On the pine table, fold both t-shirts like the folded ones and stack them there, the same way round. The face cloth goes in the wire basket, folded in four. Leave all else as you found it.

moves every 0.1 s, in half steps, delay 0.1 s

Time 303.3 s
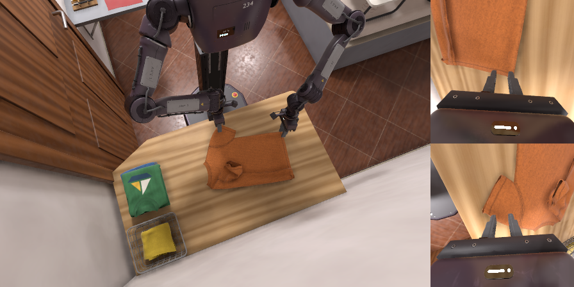C575 R503776343510593464523462410026e433680331 L584777336498594465487534593026e627680418

hold
hold
hold
R498498504 L498498504
R496498508 L497498507 B502500500
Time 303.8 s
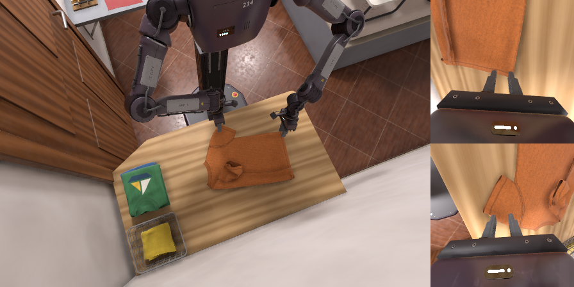C575 R503776343510593464523462410026e433680331 L584777336498594465487534593026e627680418

R495500511 L496498512 B504500500
R494500513 L494500513 B507500500
R492500517 L494500516 B509500500
R490500521 L493500522 B511500500
R491500526 L491498526 B513500500
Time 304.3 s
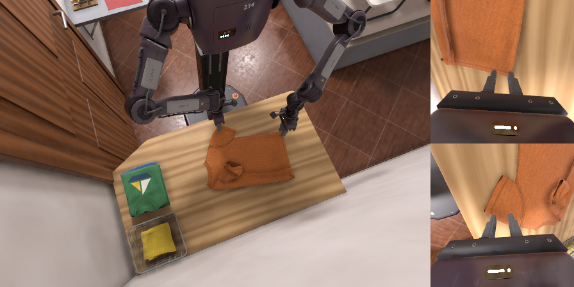C575 R503776344510593464523462410026e433680329 L584777337498594465487534593026e628680417

R490498528 L488498529 B514500500
R488500529 L488498529 B514500500
R488500529 L488500529 B515500500
R489498531 L488500529 B515500500
R491498526 L489500527 B513500500
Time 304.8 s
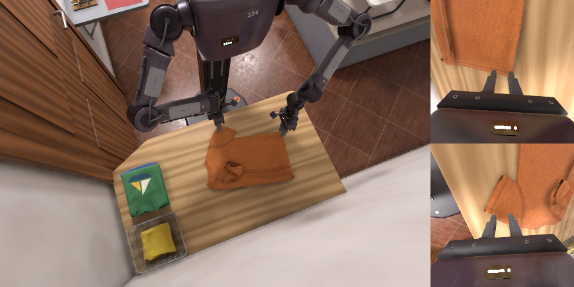C575 R503776344510593463523462410026e435682323 L584777337498594465487534593026e632679414

R489500524 L491498526 B512500500
R491500523 L491496523 B510500500
R493500519 L494498516 B508500500
R494500513 L493500512 B506500500
L496500508
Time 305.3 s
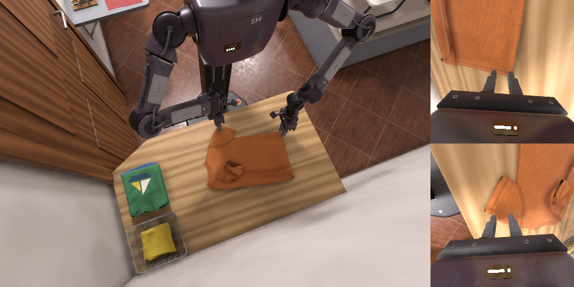C575 R503776344510593464523462410026e437683318 L584777337498594465487534593026e635678412

hold
R497498502
hold
hold
hold
